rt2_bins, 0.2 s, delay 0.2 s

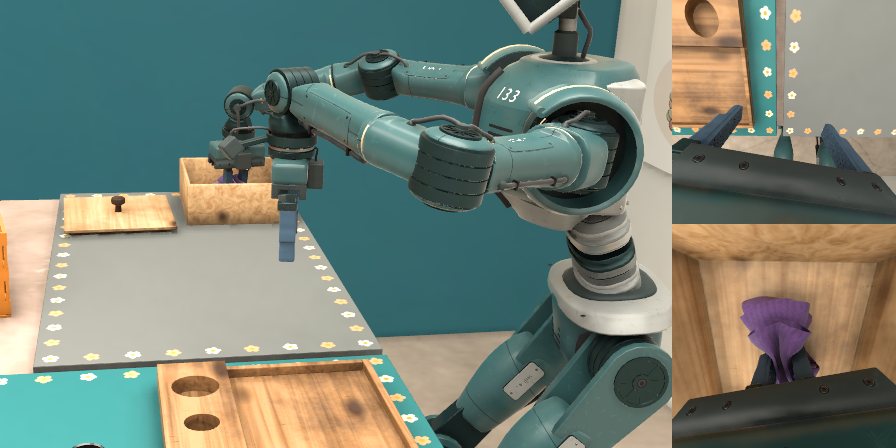R 580 -509 821, 6 -10 -99, -90 -44 -1, 19. L 443 226 973, 0 -1 -100, -1 -100 1, 110. Base. Camera 411 1560 1412, -2 -95 -30, -100 1 4

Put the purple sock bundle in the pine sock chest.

0 128 128 129 128 128 128 74 128 128 128 128 128 128 1 128 128 128
